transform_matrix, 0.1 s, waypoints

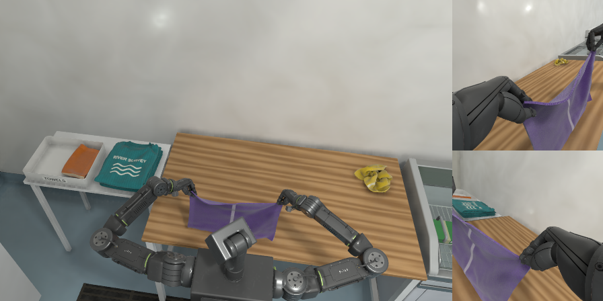R 474 -186 318, 9 42 -91, 94 26 21, 0, tips 11 37 104, 18 39 105, 3 43 107, -11 38 103, -23 40 92. L 483 193 304, -4 -53 -85, -89 40 -21, 0, tips 12 -31 105, 18 -41 105, 2 -43 106, -11 -39 102, -24 -40 92. Base. Camera -525 -18 1651, 69 5 -72, 11 -99 3
right matrix: -0.327 0.941 0.091 0.474 0.871 0.262 0.415 -0.186 0.367 0.215 -0.905 0.318; gripper: 0.000; thumb: 0.011 0.037 0.104; index: 0.018 0.039 0.105; middle: 0.003 0.043 0.107; ring: -0.011 0.038 0.103; little: -0.023 0.040 0.092
left matrix: -0.452 -0.891 -0.037 0.483 -0.749 0.401 -0.528 0.193 0.485 -0.211 -0.849 0.304; gripper: 0.000; thumb: 0.012 -0.031 0.105; index: 0.018 -0.041 0.105; middle: 0.002 -0.043 0.106; ring: -0.011 -0.039 0.102; little: -0.024 -0.040 0.092
base: 0.000 0.000 0.000

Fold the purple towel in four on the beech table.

right matrix: -0.333 0.939 0.092 0.491 0.869 0.267 0.416 -0.187 0.366 0.218 -0.905 0.304; thumb: 0.017 0.066 0.086; index: 0.016 0.024 0.096; middle: 0.005 0.028 0.099; ring: -0.011 0.039 0.102; little: -0.023 0.041 0.092
left matrix: -0.448 -0.894 -0.031 0.501 -0.753 0.396 -0.525 0.193 0.482 -0.212 -0.850 0.289; thumb: 0.017 -0.064 0.086; index: 0.015 -0.023 0.096; middle: 0.004 -0.031 0.100; little: -0.023 -0.041 0.092
